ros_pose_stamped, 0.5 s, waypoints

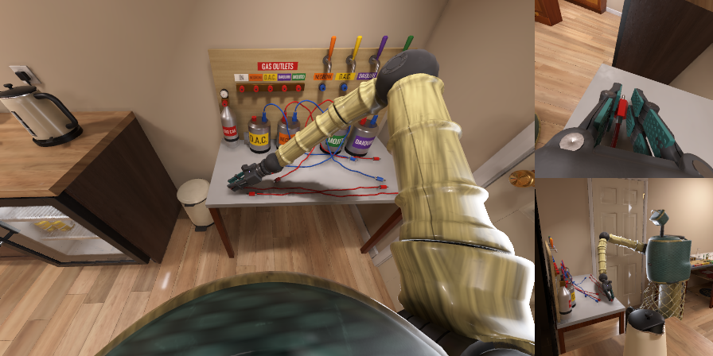R 710 83 50, 6 83 -56, 100 -6 2, 19. Base. Camera 131 -10 686, 69 -8 -72, -12 -99 0
pose: {position: {x: 0.7100, y: 0.0833, z: 0.0505}, orientation: {x: -0.640, y: -0.608, z: -0.347, w: 0.318}}
gripper: {position: 0.0192}
base: {forward: 0.0000, left: 0.0000, turn_left: 0.000}

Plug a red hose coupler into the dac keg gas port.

pose: {position: {x: 0.7470, y: 0.0397, z: 0.1777}, orientation: {x: -0.406, y: -0.768, z: -0.354, w: 0.346}}
gripper: {position: 0.0000}
base: {forward: -0.0001, left: 0.0000, turn_left: 0.000}
